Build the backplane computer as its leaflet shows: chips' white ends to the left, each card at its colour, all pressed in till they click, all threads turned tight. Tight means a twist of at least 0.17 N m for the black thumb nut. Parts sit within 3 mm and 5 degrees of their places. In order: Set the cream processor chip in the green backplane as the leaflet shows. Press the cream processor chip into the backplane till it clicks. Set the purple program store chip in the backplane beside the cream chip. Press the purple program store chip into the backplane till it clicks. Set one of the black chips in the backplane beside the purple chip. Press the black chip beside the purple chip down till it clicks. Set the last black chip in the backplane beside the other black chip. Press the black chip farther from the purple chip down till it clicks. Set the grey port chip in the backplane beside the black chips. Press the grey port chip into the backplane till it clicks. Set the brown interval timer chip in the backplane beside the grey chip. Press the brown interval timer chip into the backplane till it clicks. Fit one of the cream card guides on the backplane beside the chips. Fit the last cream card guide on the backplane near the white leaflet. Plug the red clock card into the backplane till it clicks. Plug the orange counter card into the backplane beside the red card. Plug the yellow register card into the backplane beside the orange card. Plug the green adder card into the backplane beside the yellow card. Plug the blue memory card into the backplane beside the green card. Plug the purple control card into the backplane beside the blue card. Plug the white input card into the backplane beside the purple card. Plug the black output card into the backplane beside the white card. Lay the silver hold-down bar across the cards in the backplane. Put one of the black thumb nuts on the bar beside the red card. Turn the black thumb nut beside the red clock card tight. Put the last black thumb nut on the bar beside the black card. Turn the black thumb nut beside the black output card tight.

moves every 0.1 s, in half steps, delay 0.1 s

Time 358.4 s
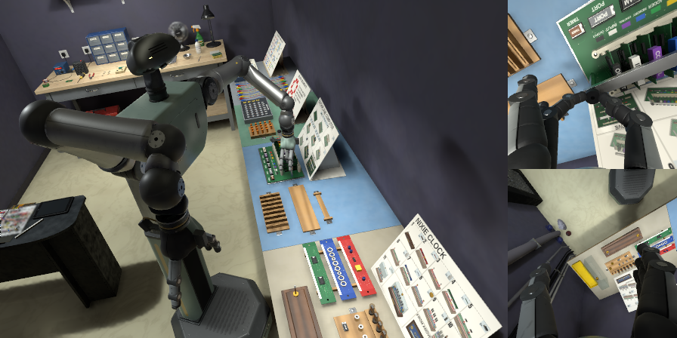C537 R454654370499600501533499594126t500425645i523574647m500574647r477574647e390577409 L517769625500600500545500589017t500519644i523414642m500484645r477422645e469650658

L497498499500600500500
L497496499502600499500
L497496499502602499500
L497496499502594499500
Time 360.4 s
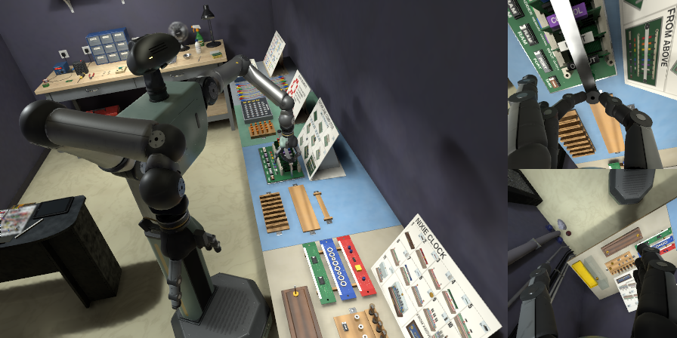C537 R454654370499600501533499594126t500425645i523574647m500574647r477574647e390577409 L517769625500600500596500471017t500519644i523414642m500485645r477422645e469649658

L497496499500562500500
L496496500502562499500
L496496500502560499500
L496496500500562500500
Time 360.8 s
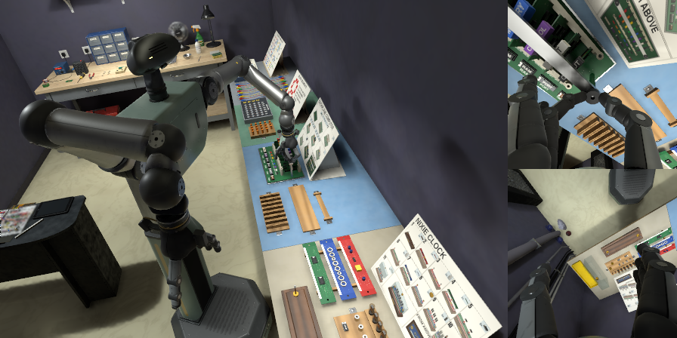C537 R454654370499600501533499594126t500425645i523574647m500574647r477574647e390577409 L517769625500600500573500431016t500519644i523414642m500485645r477422645e469649658

L496496500500562500500
L496496500500562500500
L496496500500564500500
L496496500502558499500
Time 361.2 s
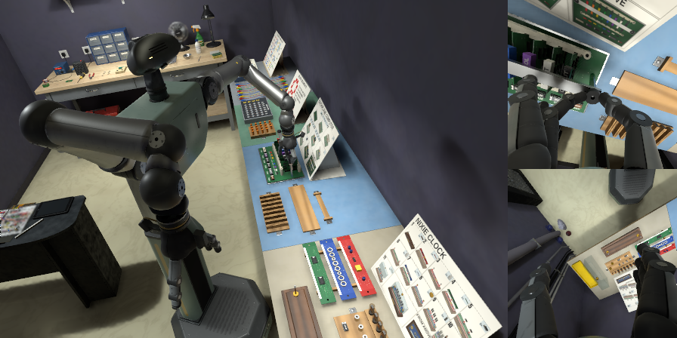C537 R454654370499600501533499594126t500425645i523574647m500574647r477574647e389577409 L517769625500600500534500406016t500518644i523414642m500485645r477422645e469649658

L498496501501538497500
hold
hold
hold
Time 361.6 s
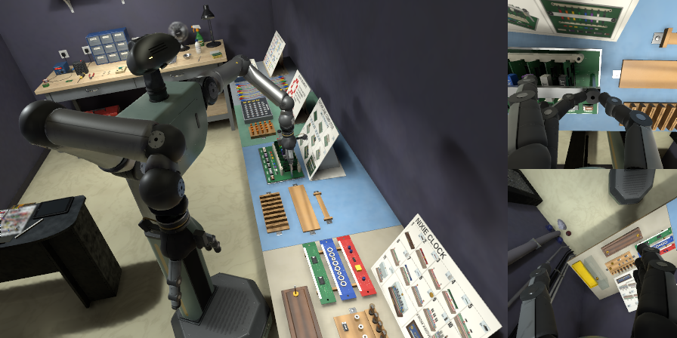C537 R454654370499600501533499594126t500425645i523574647m500574647r477574647e389577409 L517769625501600500508500400016t500518644i523414642m500484645r477423645e469649658

L496494502t500479491m500529485
Lt500493497m500511496
L498492501t500501500m500500501
Lm500499500
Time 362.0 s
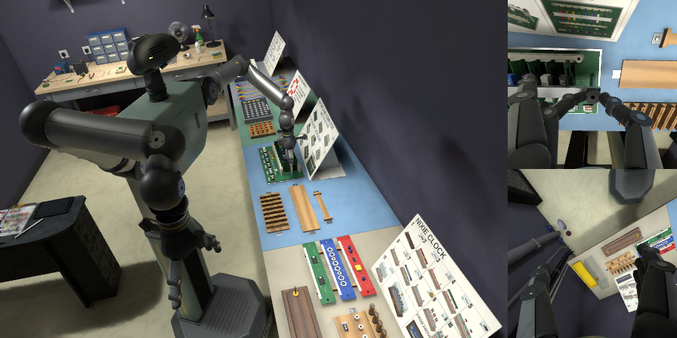C537 R454654370499600501533499594126t500425645i523574647m500574647r477574647e389577409 L517768625501600500508500400018t500520644i523414642m500484646r477422645e469649658

L497492499
L497492499t500500499m500500499
Lt500503500i500499499m500497500r500498499
Lt500503500m500497500
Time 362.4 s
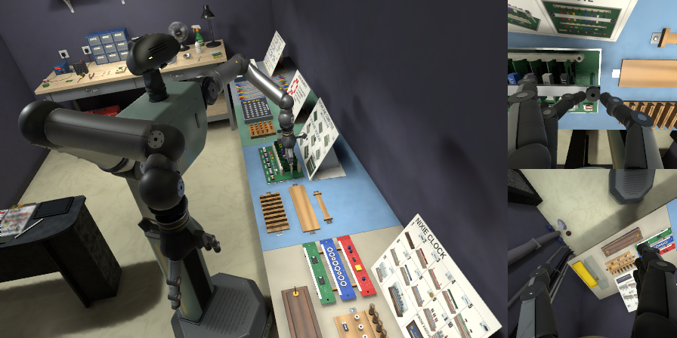C537 R454654370499600501533499594126t500425645i523574647m500574647r477574647e390577409 L517767625501600500507500400020t500520644i523414642m500483646r477422645e469648658

Li500492495m500496500r500489494
Lt500502501i500488492m500496501r500484491
Lt500502501i500489492
Lr500486491
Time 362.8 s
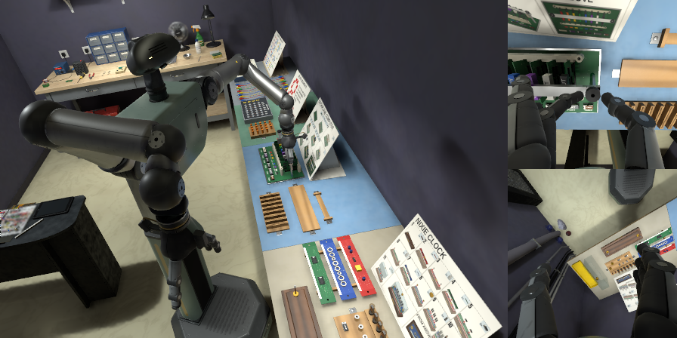C537 R454654370499600501533499594126t500425645i523574647m500574647r477574647e390577409 L517767625501600500507500400027t500523644i523405636m500478646r477411639e469648658

L496500502i500496497r500490493
Lt500501500i500493494m500499500r500492494
Li500496497
Li500496497
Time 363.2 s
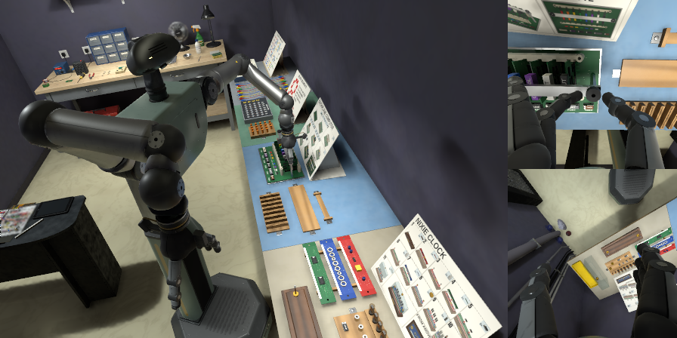C537 R454654370499600501533499594126t500425645i523574647m500574647r477574647e390577409 L516767625501600500507500400030t500525645i523400631m500477647r477398630e469648658

hold
hold
L497478499t500503500m500497500
L495456498t500507500i500498498m500493500
L488438493t500510500m500490500
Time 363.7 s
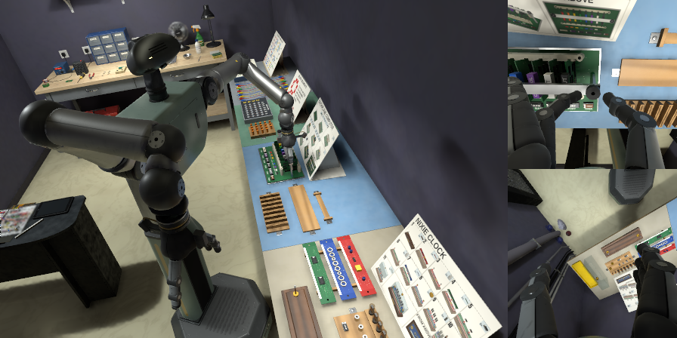C537 R454654370499600501533499594126t500425645i523574647m500574647r477574647e390577409 L517764625501600500507500400033t500526645i523399631m500475647r477398630e469646658

L476432483t500512500m500489500
L460432469t500510500m500491500
L446438458
L440444456e486456498
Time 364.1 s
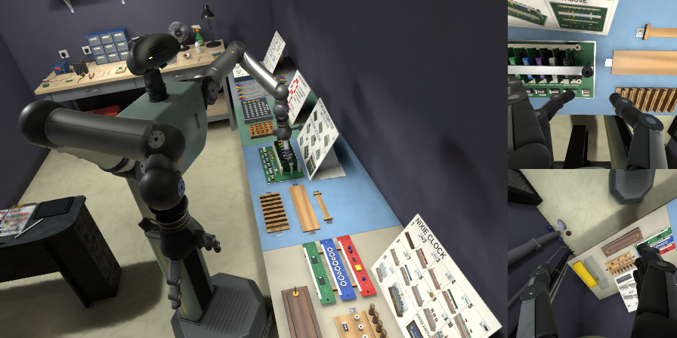C537 R454654370499600501533499594126t500425645i523574647m500574647r477574647e390577409 L510751620501600500508500400055t500537645i523399631m500464647r477398630e467633659

L444450459
L457462468
L469474478
L483486488
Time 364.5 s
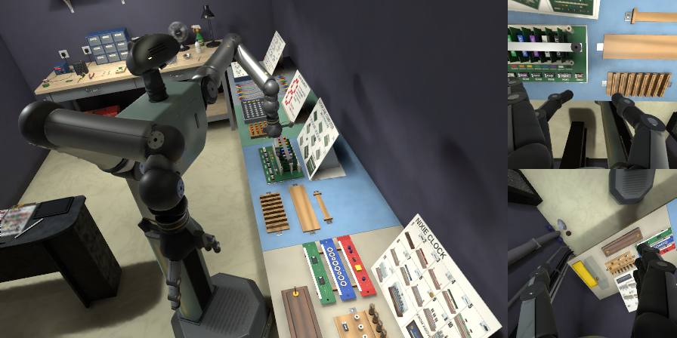C537 R454654370499600501533499594126t500425645i523574647m500574647r477574647e390577409 L500741612501600500508500400059t500539645i523399631m500462647r477398630e464624658

hold
hold
hold
hold
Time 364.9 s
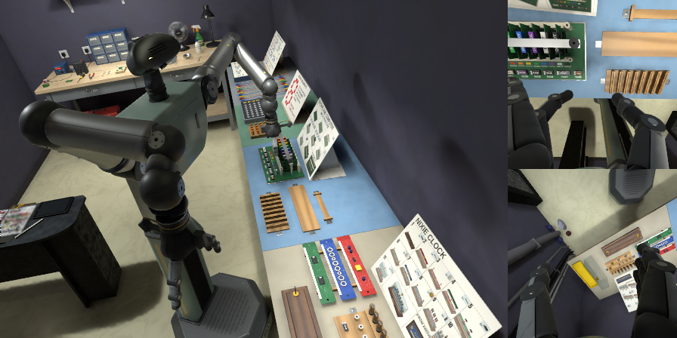C537 R454654370499600501533499594126t500425645i523574647m500574647r477574647e390577409 L499740611501600500508500400059t500540645i523399631m500462647r477398630e463623658

hold
hold
hold
hold
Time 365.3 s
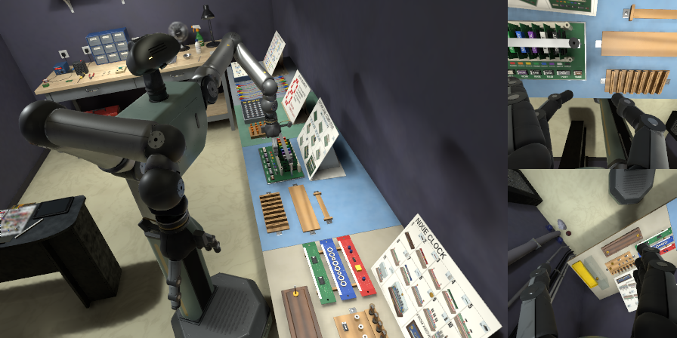C537 R454654370499600501533499594126t500425645i523574647m500574647r477574647e390577409 L499740611501600500508500400059t500540645i523399631m500462647r477398630e463623658

hold
hold
hold
hold
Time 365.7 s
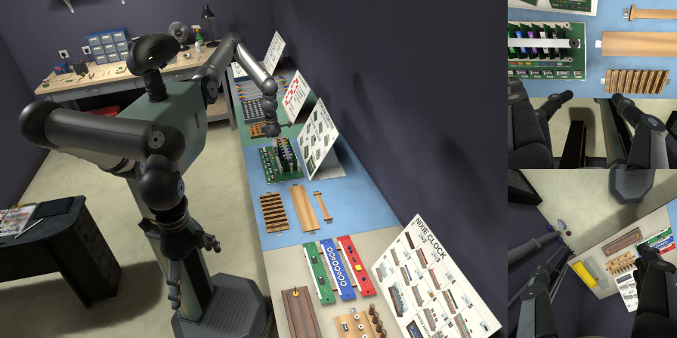C537 R454654370499600501533499594126t500425645i523574647m500574647r477574647e390577409 L499740611501600500508500400059t500540645i523399631m500462647r477398630e463623658

done
